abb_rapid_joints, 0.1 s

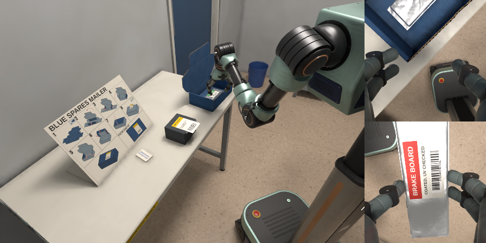R joints 0 45 119 58 -105 34, 398 -335 145, 3 18 -98, 99 -17 0, 51, tips 0 -33 146, 12 34 146, -12 35 145. L joints 18 -3 104 0 -111 78, 528 210 130, 20 -5 -98, -21 -98 0, 68, tips 0 43 145, 12 -42 147, -12 -42 147. Torso joints 761. Base. Camera -331 692 750, 73 -23 -64, -35 -94 -6
T_ROB_R: MoveAbsJ [0.4,44.8,119.3,57.8,-105.1,34.1], vmax, fine, tool0;
T_ROB_R: g_MoveTo 50.9;
T_ROB_R: Set_thumb [0.0,-33.1,145.7];
T_ROB_R: Set_index [11.5,34.5,146.3];
T_ROB_R: Set_middle [-11.5,35.3,145.5];
T_ROB_L: MoveAbsJ [18.1,-2.9,104.4,-0.1,-110.7,78.2], vmax, fine, tool0;
T_ROB_L: g_MoveTo 68.1;
T_ROB_L: Set_thumb [0.0,43.3,145.5];
T_ROB_L: Set_index [11.5,-41.6,146.6];
T_ROB_L: Set_middle [-11.5,-42.4,146.6];
Set_torso [761.1];
Set_base [0.0,0.0,0.0];

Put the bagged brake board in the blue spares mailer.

T_ROB_R: MoveAbsJ [0.8,44.2,119.2,57.3,-105.8,34.0], vmax, fine, tool0;
T_ROB_R: g_MoveTo 36.2;
T_ROB_R: Set_thumb [0.0,-8.0,138.8];
T_ROB_R: Set_index [11.5,9.4,139.7];
T_ROB_R: Set_middle [-11.5,19.7,142.6];
T_ROB_L: MoveAbsJ [18.2,-2.7,104.1,0.0,-110.6,78.3], vmax, fine, tool0;
T_ROB_L: g_MoveTo 68.6;
T_ROB_L: Set_thumb [0.0,44.0,145.4];
T_ROB_L: Set_index [11.5,-41.9,146.6];
Set_base [5.4,4.4,3.2];
